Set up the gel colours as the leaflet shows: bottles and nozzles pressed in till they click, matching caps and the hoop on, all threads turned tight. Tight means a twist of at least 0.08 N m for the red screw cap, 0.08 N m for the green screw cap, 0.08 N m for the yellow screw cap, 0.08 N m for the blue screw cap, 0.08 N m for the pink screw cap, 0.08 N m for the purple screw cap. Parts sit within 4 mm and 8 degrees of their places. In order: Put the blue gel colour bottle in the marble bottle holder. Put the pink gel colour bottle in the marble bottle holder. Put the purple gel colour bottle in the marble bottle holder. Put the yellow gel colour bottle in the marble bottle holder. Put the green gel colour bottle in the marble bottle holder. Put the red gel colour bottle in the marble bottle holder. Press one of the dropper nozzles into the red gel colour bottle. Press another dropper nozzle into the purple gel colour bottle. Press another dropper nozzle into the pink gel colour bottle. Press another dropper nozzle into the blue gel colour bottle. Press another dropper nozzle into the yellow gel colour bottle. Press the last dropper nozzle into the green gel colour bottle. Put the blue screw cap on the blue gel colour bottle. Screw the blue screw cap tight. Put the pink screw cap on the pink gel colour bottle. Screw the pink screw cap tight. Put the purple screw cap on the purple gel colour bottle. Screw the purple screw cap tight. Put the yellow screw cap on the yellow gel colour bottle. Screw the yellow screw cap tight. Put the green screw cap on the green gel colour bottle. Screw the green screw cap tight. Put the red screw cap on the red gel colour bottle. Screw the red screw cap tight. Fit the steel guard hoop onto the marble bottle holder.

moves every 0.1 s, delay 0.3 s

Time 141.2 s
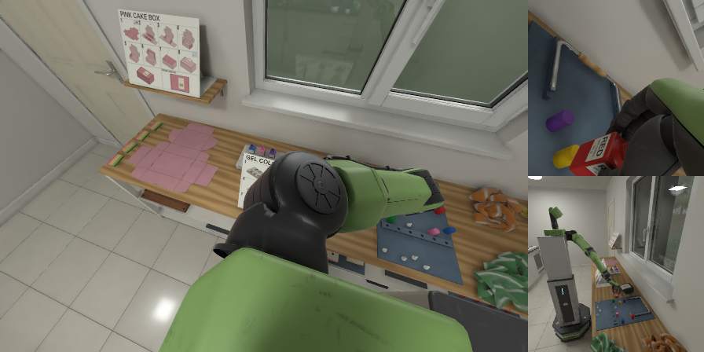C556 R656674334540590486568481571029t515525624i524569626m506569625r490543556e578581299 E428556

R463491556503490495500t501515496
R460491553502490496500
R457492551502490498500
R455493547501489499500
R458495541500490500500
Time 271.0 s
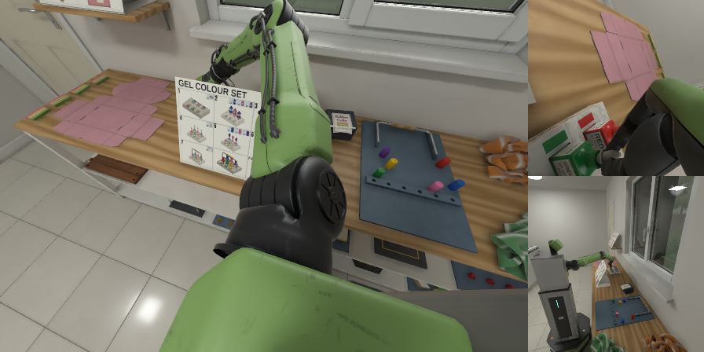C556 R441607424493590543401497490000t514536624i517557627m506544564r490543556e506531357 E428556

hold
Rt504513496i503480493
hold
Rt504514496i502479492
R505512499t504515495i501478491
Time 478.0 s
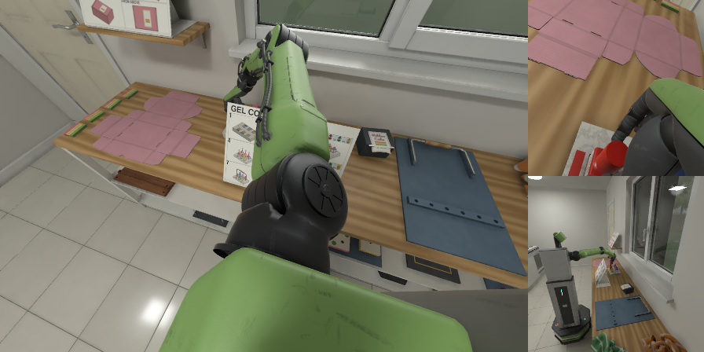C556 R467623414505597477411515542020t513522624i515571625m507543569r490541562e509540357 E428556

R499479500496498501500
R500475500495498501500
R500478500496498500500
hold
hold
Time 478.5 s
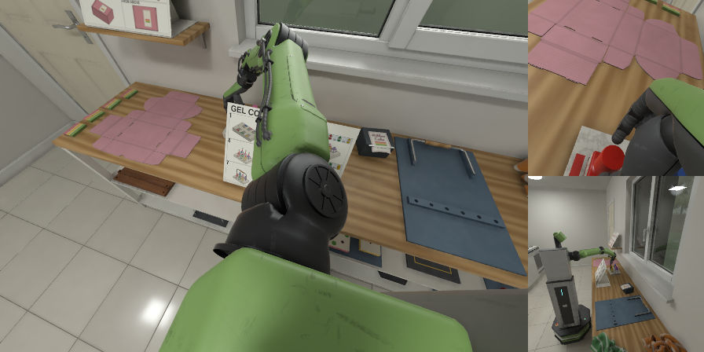C556 R467617414504596473409515540020t514522624i516571625m506543574r490540566e507539357 E428556

hold
R500500500
Rt501499500i500502500m500500501
Rt500492502i501510502m500501512
Rt500480502i502518502m499513534
Rt500471499i504524500m498542547
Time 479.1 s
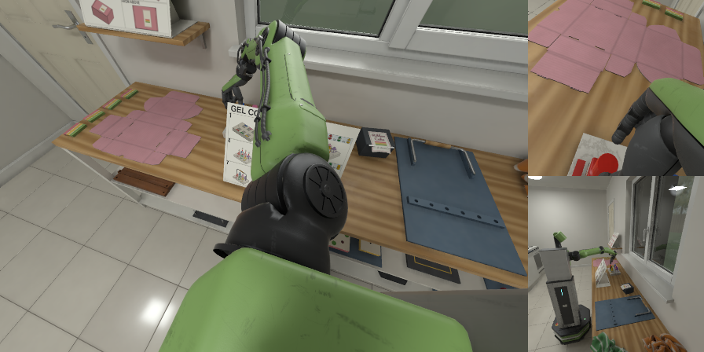C556 R467613414505595471409516538020t515522624i516572625m506543574r490540566e507538357 E428556

Rt501474497i506524497m500555538
Ri506516497m502549517
Rm502527502
Rm501511499
hold
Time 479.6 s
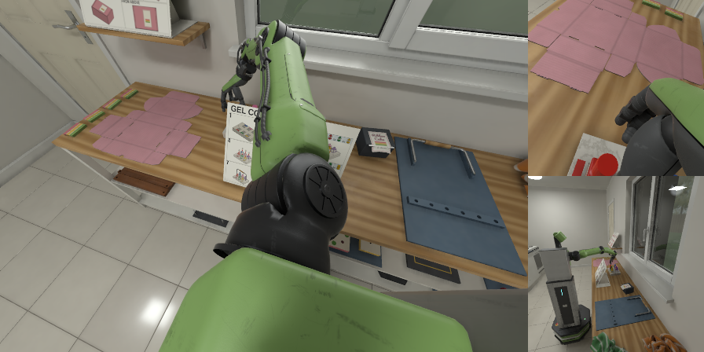C556 R467613414505595471409516538095t515489624i522604625m505595626r490540566e507538357 E428556

R499498504502502502500t500508501i500488501m500491500
R496497513506505504500t500511501i500485501m500488500
R496496519509507506500t499515501i500486501m500489500
R497497520510508506500t499513500i500489500m500489500
R499499515507507505500t500513500i500488500m500488500
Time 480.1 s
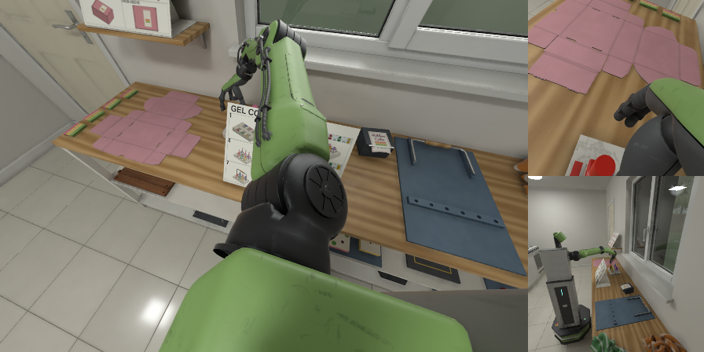C556 R466612417501597474410513542086t516495624i523595626m506598626r490540566e508538357 E428556

R500500508t500513500i500490500m500488500
Rt500512500i500489500m500488500
Rt500510500i500495500m500488500
Rt500508500i500494500m500494500
Rt500502500i500496500m500495500
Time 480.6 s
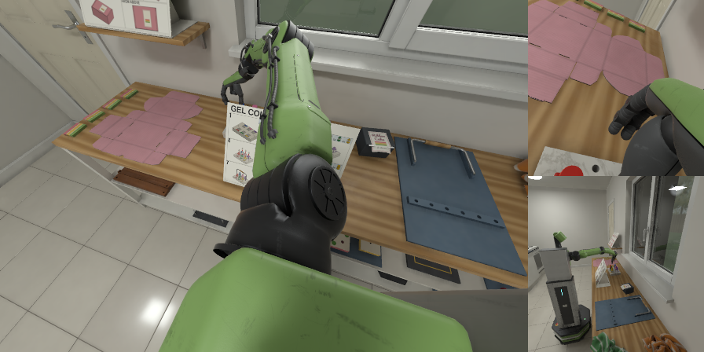C556 R465612423493598484414502550049t515515624i523578626m506580626r490540566e511538357 E428556

Rt500499500i500499500m500499500
Rt500504499i500497499m500495499r500500499
Rt500503499m500498499r500499500 B499500500
Rt501508499i500495499m500496499r500500498 B495500500
Rt500499500i500501500m500501500r500500501 B489500500
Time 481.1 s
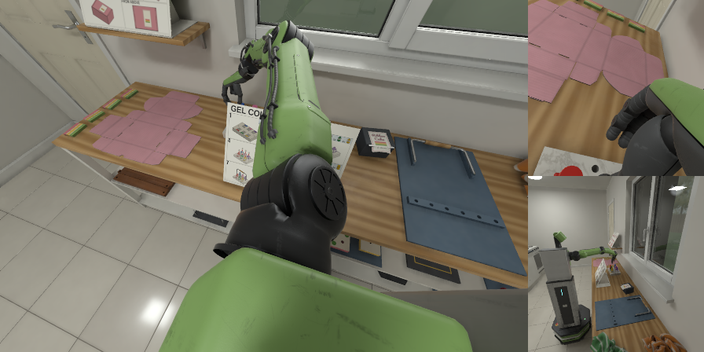C556 R465612423493598484414502550036t515521624i523572625m506572625r490540566e511538357 E428556

R501499499t500498501i500502501 B483500500
Rr500500501 B477500500
B471500500
B466500500
B461500500
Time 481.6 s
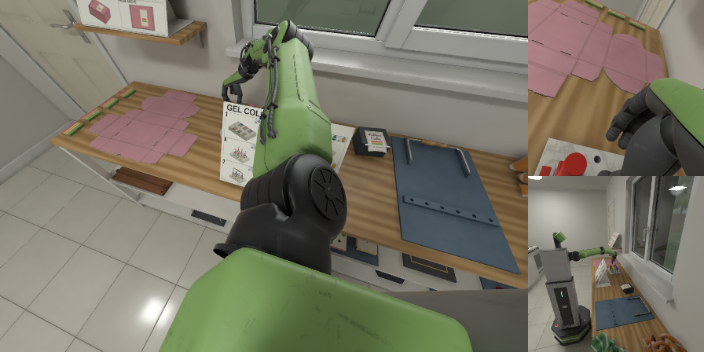C556 R465612423493598484413502550033t515523624i524571626m506571625r490540566e511538357 E428556

B455500500
B450500500
B446500500
B441500500
B438500500
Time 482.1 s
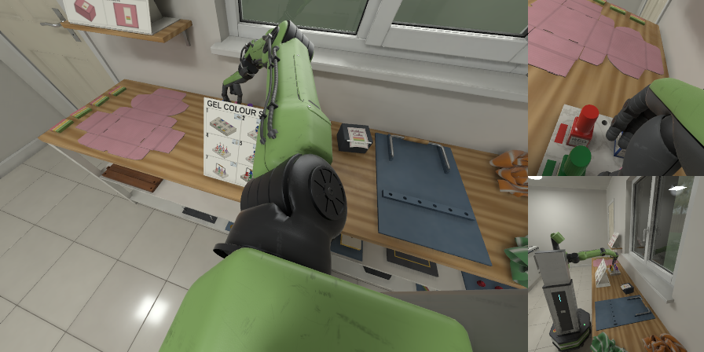C556 R465612423493598484413502550034t515522625i523572626m506571625r490540566e511538357 E428556

B434500500
B431500501
B428500501
B426500500
B425500500
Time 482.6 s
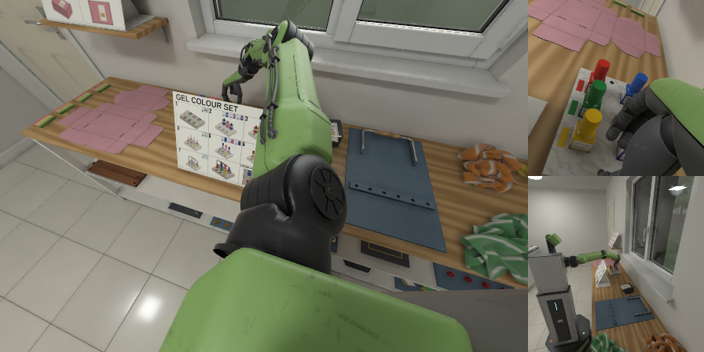C556 R465612423493598484413502550034t515522625i523572626m506571625r490540566e511538357 E428556

B424500500
B422500501
B422500500
B422500500
B423500500
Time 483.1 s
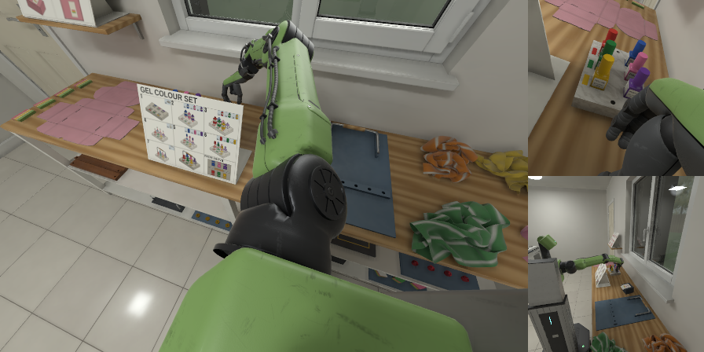C556 R465612423493598484413502550034t515522625i523572626m506571625r490540566e511538357 E428556

B423500501
B425500501
B427500500
B430500500
B433500500
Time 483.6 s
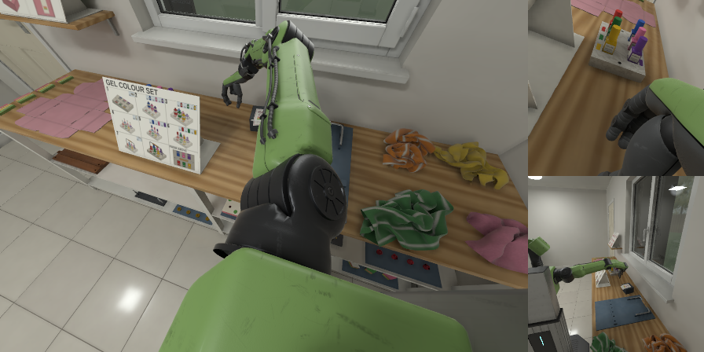C556 R465611423493598484413502550034t515522625i523572626m506571625r490540566e511538357 E428556

B435500500
B439500500
B443500500
B448500500
B452500501
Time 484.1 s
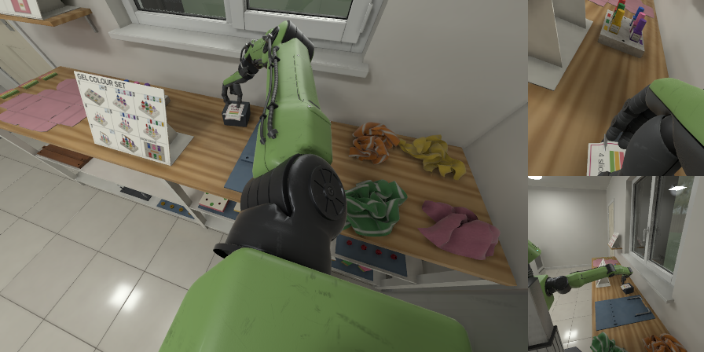C556 R465611423493598484413502550034t515522625i523572626m506571625r490540566e511538357 E428556

B457500501
B462500500
B468500500
B474500500
B479500500
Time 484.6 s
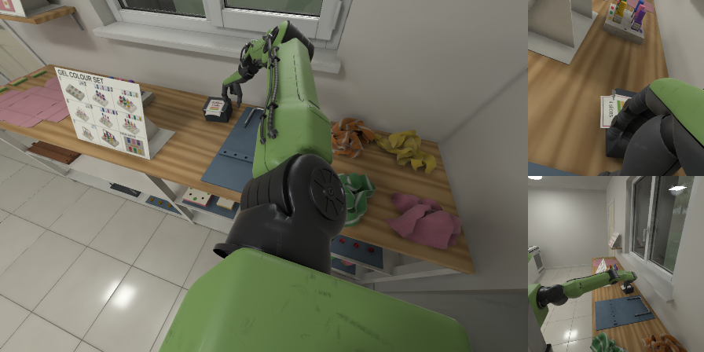C556 R465611423493598484413502550034t515522625i523572626m506571625r490540566e510538357 E428556

B485500500
B491500500
hold
hold
hold
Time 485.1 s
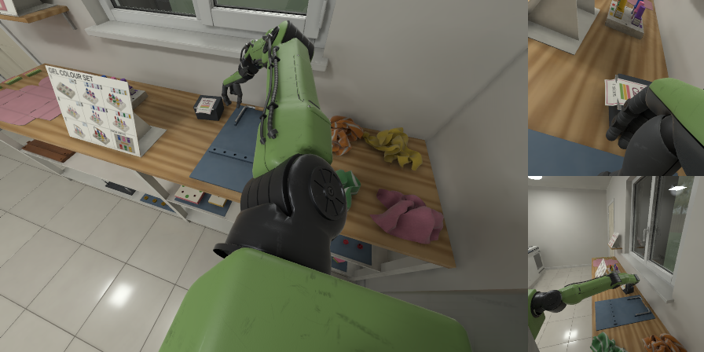C556 R465611423493598484413502550034t515522625i523572626m506571625r490540566e510538357 E428556

hold
hold
R501508503503503501500
R501518508506507503500
R504526511509511504500
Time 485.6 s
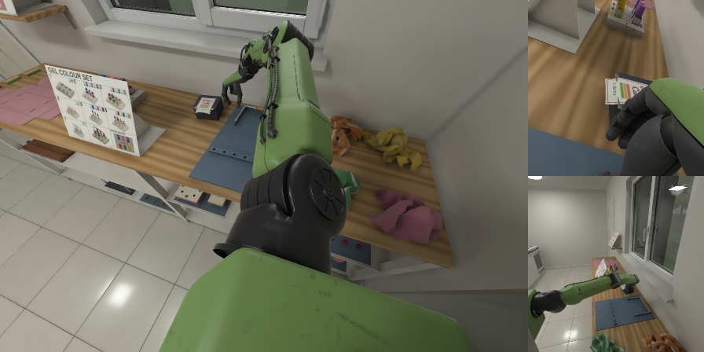C556 R465611423493598484413502550034t515522625i523572626m506571625r490540566e511538357 E428556

R508528513512514505500
R511528512514516506500
R513527511514517507500
R514525511514519507500
R514522511514520506500
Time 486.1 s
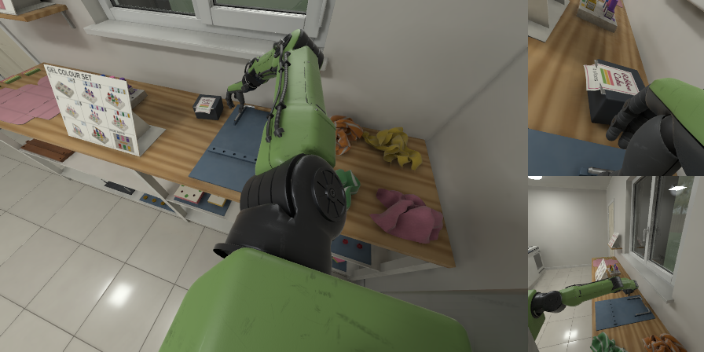C556 R468624429485599503425487565034t515522625i523571626m506571625r490540566e520544356 E428556

R514518511514521505500
R514515512513523504500
R514511513512525503500
R514509515510527501500
R514504518508529499500
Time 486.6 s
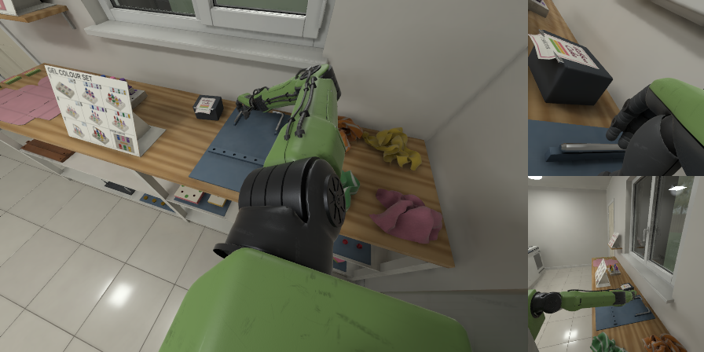C556 R475634437482593533455463581034t515522625i523571626m506571625r490540566e533560352 E428556

R515499520505529498500
R519492521502529497500
R524486520500529497500
R528482517498527497500
R530482513497523497500
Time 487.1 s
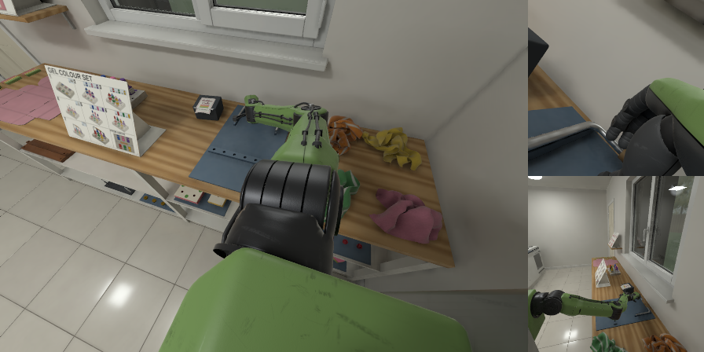C556 R484636446505588547498453588034t515522625i523571626m506571625r490540566e527581347 E428556

R527484508497518498500
R521488504498513499500
R511493502
hold
hold
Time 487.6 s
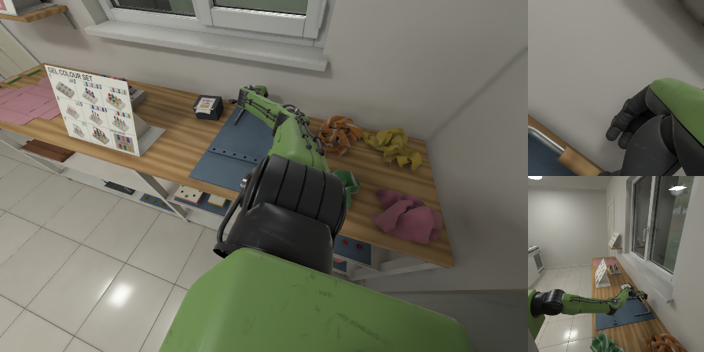C556 R497629451523590537529457586034t515522625i523571626m506571625r490540566e516582349 E428556

R501499499
hold
hold
hold
hold
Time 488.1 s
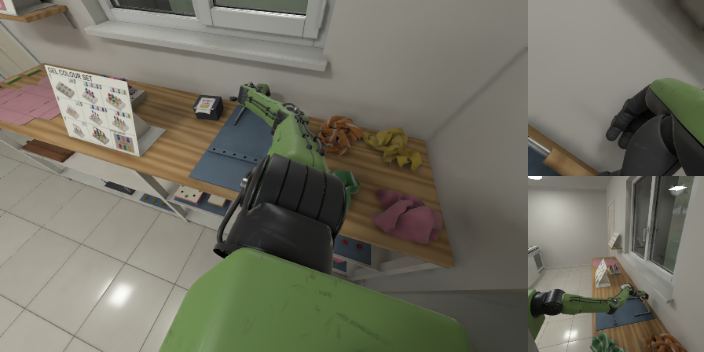C556 R499628452524590537530457585034t515522625i523571626m506571625r490540566e517581349 E428556

hold
R500499500
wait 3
R501512502499499502500
R502523504498497504500t500503500i500497500m500497501
R502528506498495505500t500506499i500497499m500499500r500500499
R502524507499494506500t500503500i500497500m500498500r500500501
R503518506500495505500r500500501
R502512503501497504500
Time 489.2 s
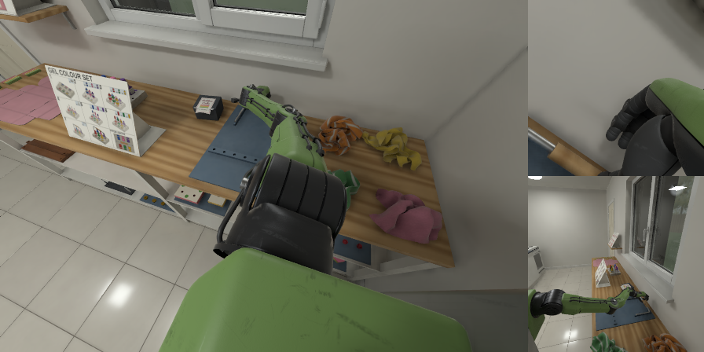C556 R499634453520591536529460587031t515524625i523570626m506570625r490540566e514583348 E428556

R501505501501498502500t500499500
Rr500500499
R501501500
Rt500503500i500495500m500496500
Rt500504500i500494500m500495500
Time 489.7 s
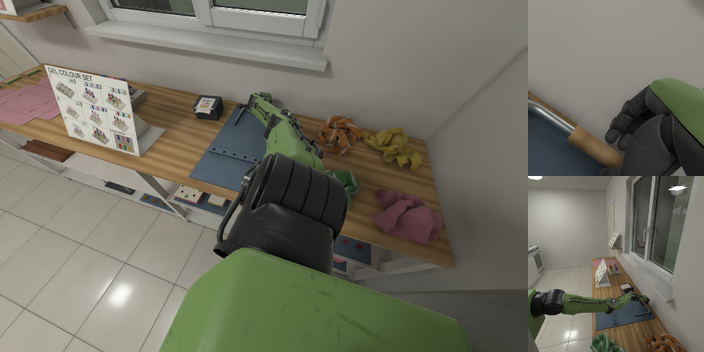C556 R499641455511592537526461589027t515526624i523568626m506569625r490540567e511585348 E428556

Ri500494500
Rt500498500i500494499m500495500
Ri500494499m500495500
Ri500494500m500495500
Ri500501500m500495500
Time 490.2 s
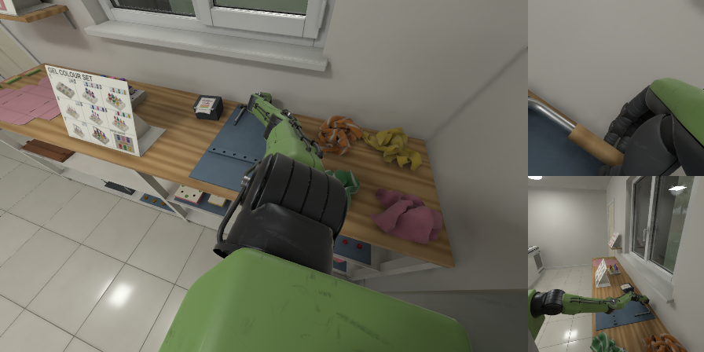C556 R500641455511592537526462589018t516530624i523562626m506564625r490540566e511585348 E428556

Rm500495500
Rm500495500
Rt500502500i500498500m500499499
Rt500506499i500495499m500498498r500500498
Rr500500497
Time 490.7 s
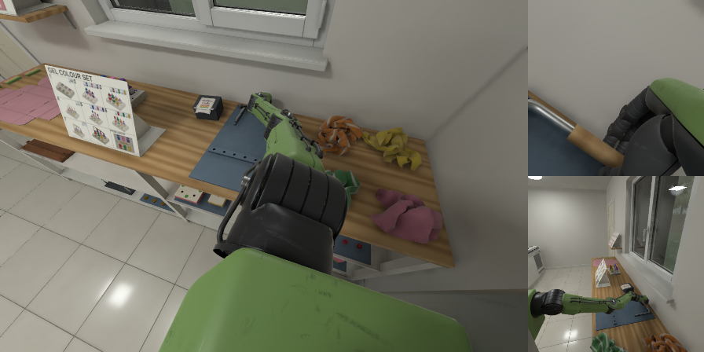C556 R500641455511592537526462589016t515527624i524560625m506557626r490540566e511585348 E428556

Rm500497499r500500497
Rr500500497
Rr500500497
hold
hold
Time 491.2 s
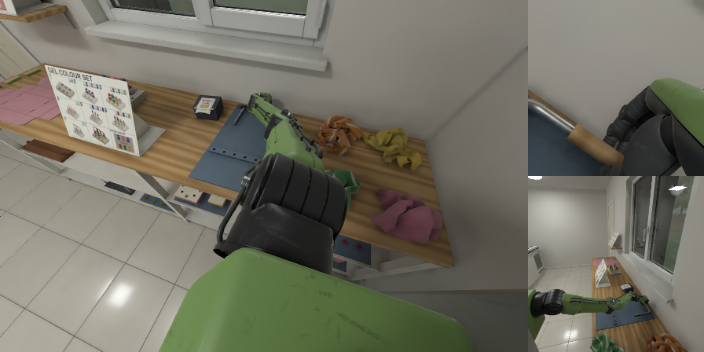C556 R500641455511592537526462589013t515529624i524557625m506557625r490540563e511585348 E428556

R500491500503500500500t500505499r500501499
R500482499505500499500
R500470496508500498500
R499463491510500497500
R497459486512500496500
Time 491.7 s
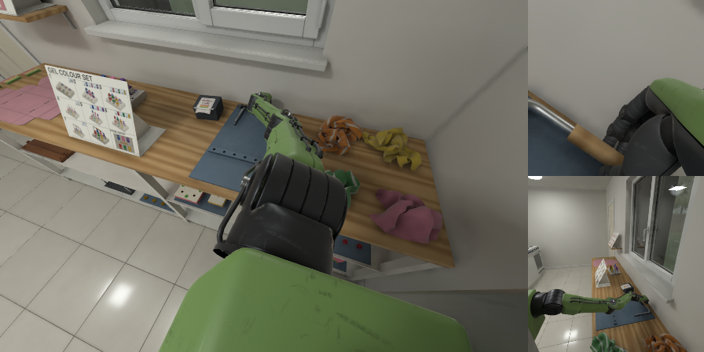C556 R500639455512591539526459588013t515528624i524557625m506557625r490541560e516584348 E428556

R496461482513500496500
R495466479513500497500t500506499i499497500r500501499
R494473479513500497500
R494480481511500497500m500498499
R496486485509500497500t501504499i500497499m500497499
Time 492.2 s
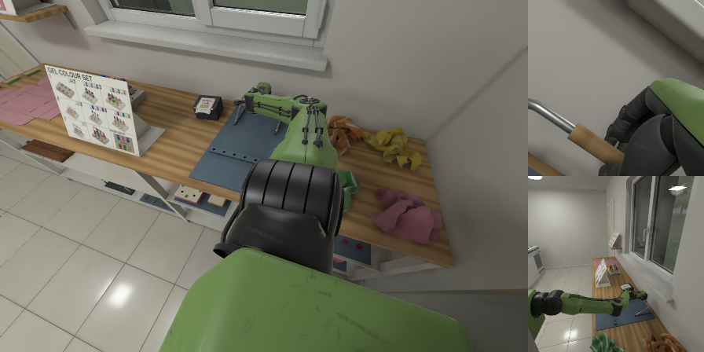C556 R499620449517581557523441577011t515530624i524556625m506555625r490541560e532567350 E428556

R498492492
Rt501504499
hold
Rm500499500
Rt500504499
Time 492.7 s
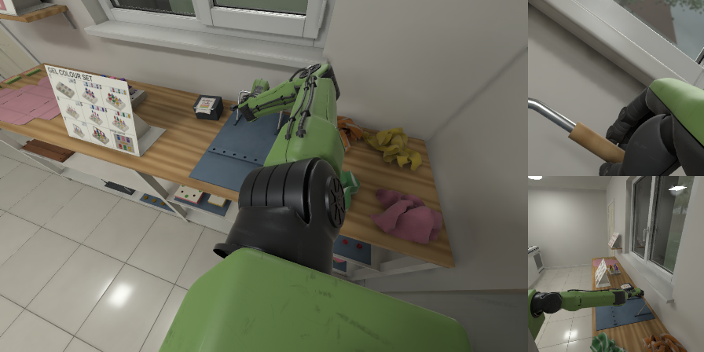C556 R497612442520570568520429567007t516532624i524555625m506554625r490542559e531556353 E428556

R500494499e500495500
R500486499t500505499e500487500
R500477499e500479500
R500473499i499498500m500498500e499476500
R501472499m500498499e499475500
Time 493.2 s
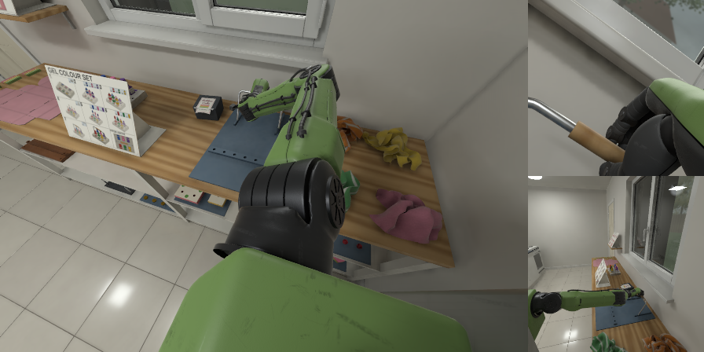C556 R497612442520571568520429568007t516532624i524554625m507554625r490542559e531555353 E428556

R501474499e499476500
R501479499i500498500e500477500
R500487499t500503500m500499500
hold
hold
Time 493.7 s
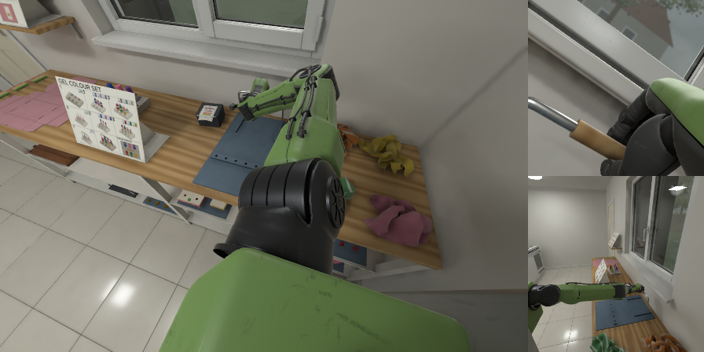C556 R497611443521570568520429567002t516535623i523552625m506551624r490542559e531555353 E428556

Rt500504499i500498499m499498499
Rt500505499i500497499
hold
R498499498499500501500m500498500
R495501497498501502500t501504499
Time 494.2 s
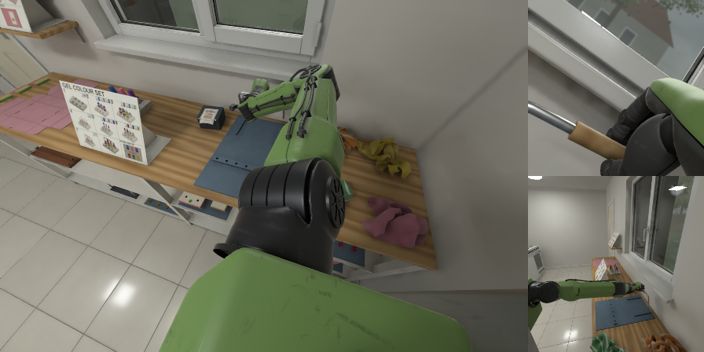C556 R497612442520570568520429568001t515535624i523552625m506551624r490542559e531556353 E428556

R490503495496501503500
R486505494495502504500t501505499i499497499
R488504495496501503500
R493502497
R498500499500500500500
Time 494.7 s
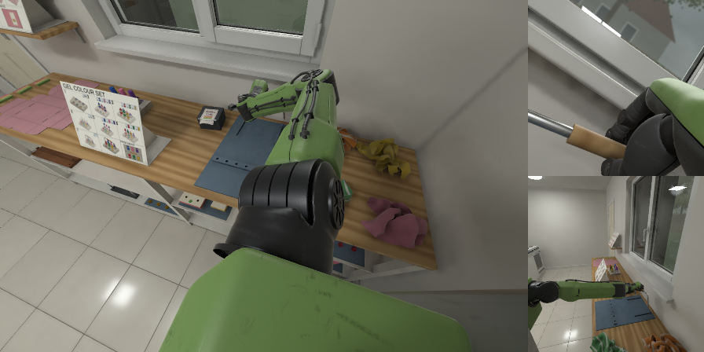C556 R494613441519574565523433570000t515535624i524551625m506550625r490542559e532562352 E428556

hold
hold
R500497499e500497500
R500490499e500491500
R500482499e500483500
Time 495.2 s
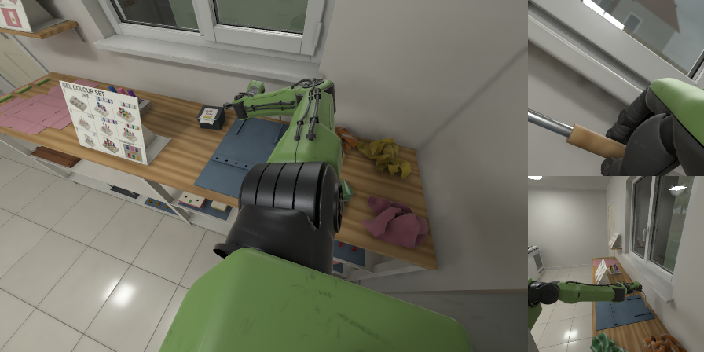C556 R491614440518576563525435572000t515536624i524551625m506550625r490542559e532563351 E428556

R500475499e500478500
R500470499e499475501
R500471499e499475501
R500473499e500476500
R501476499e500477500
